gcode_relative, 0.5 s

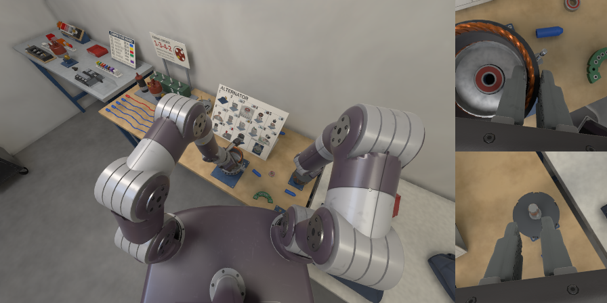R 337 -347 223, 34 -44 -83, -79 -61 0, 24. L 390 -45 154, 22 -48 -85, -89 -45 2, 17. Base. Head 0 58. Camera 13 -1 872, 53 0 -85, 0 -100 0

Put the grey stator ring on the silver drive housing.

T1 G91 G1 X-0.4 Y0.1 Z0.2
T2 G91 G1 X-0.6 Y0.4 Z-14.8 A0.0 B0.0 C0.0 S0.0
